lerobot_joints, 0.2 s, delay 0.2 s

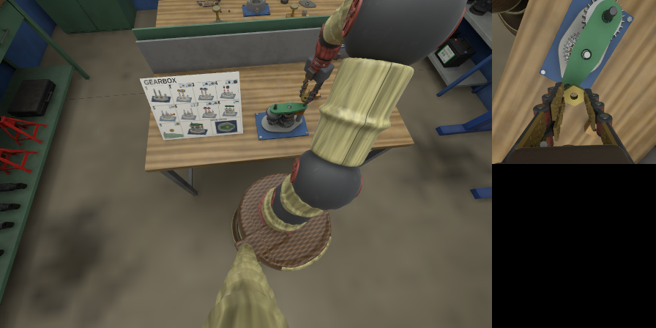R joints 43 2 28 99 0 50 -142, 402 -350 197, 1 -1 -100, 99 16 1, 31. Torso joints 196. Camera 25 161 841, 32 -17 -93, -47 -88 0
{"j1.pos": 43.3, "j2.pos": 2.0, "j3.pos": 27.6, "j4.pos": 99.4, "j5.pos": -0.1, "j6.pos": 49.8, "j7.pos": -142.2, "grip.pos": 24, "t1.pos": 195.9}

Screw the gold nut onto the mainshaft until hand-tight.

{"j1.pos": 36.5, "j2.pos": -3.3, "j3.pos": 27.9, "j4.pos": 104.4, "j5.pos": 1.0, "j6.pos": 50.7, "j7.pos": -146.3, "grip.pos": 0, "t1.pos": 195.8}
